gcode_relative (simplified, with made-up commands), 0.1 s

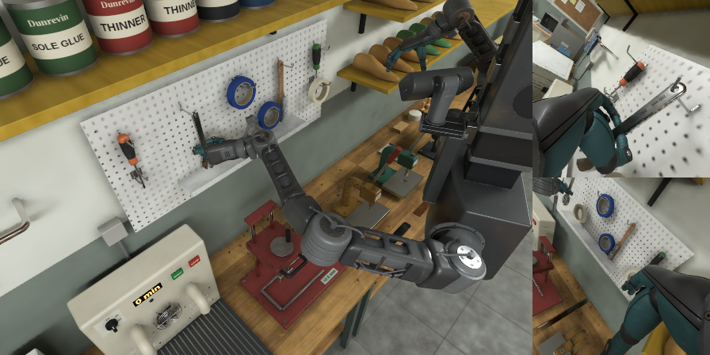R 256 -381 815, 0 0 -100, 100 0 0, 96, tips 15 -12 123, 21 106 124, 4 106 125, -13 107 122. L 809 114 715, 89 -39 -25, -40 -92 2, 5, tips 18 -33 105, 20 -62 106, 6 -45 63, -10 -43 56. Base. Camera 255 823 1366, 31 -66 -68, -92 -38 -5

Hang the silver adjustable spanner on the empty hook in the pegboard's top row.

T2 G91 G1 X6.9 Y-2.6 Z-0.3 A-1.2 B-2.7 C0.0 S0.0
